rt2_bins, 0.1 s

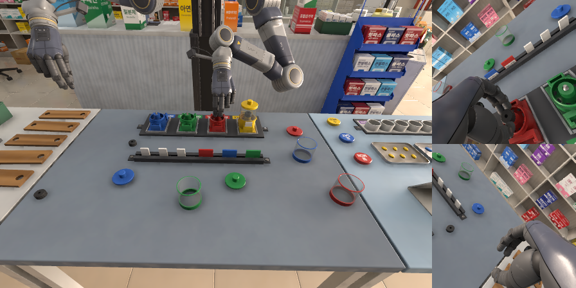R 415 -388 202, 0 0 -100, 94 33 0, 27, tips 15 26 125, 24 68 126, 6 67 125, -10 40 66, -21 39 60. L 356 50 77, 1 0 -100, -100 -5 -1, 19, tips 15 -29 123, 23 -63 125, 6 -63 125, -10 -40 65, -21 -39 58. Base. Camera 982 36 445, -77 1 -64, 0 100 2

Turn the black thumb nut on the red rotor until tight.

0 128 128 128 128 128 128 184 128 128 128 128 128 128 128 128 128 128 128 128 128 128 128 128 128 127 128 128 103 247 128 131 129 128 128 128 129 127 128 128 128 127 128 127 127 128 128 128
